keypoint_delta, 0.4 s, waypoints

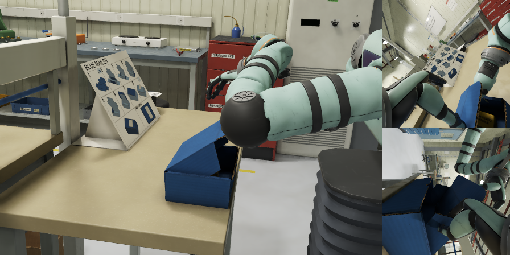R 91 346 1076, -75 63 -20, -14 -46 -88, 0, tips 13 32 103, 15 42 104, 4 44 104. L 97 244 1026, -19 96 20, 64 28 -71, 81, tips 10 9 103, 18 -88 105, 3 -89 105. Base. Camera 1255, 1 29 96, 100 -4 0

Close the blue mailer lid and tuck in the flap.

R497494503506507508510514505t500499500i500500500m500500500 L500502498500501502497501499t507504499i500498500m500500500 B500500500
